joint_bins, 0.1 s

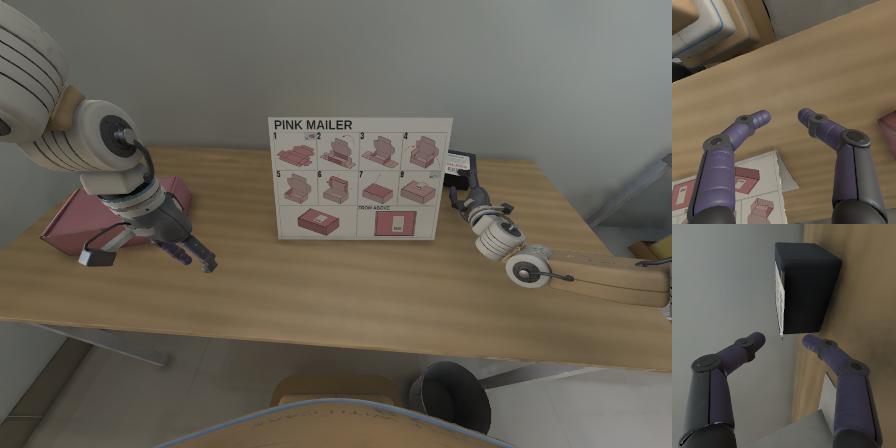R joints 63 48 -106 85 42 -36 -102, 630 -350 79, 99 -2 -13, -13 5 -99, 39, tips 0 -28 146, 0 28 147. L joints 121 39 -100 127 -83 23 67, 318 248 150, 0 0 -100, 35 94 0, 29, tips 0 23 146, 0 -22 147. Torso joints 437. Base. Head 0 49. Camera 105 -1 502, 65 0 -76, 0 -100 0

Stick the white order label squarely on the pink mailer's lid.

129 124 130 118 122 132 134 58 128 128 128 128 128 128 128 128 128 128 128 128 128 59 128 128 128 128 128 128 128 128 128 128 128 128
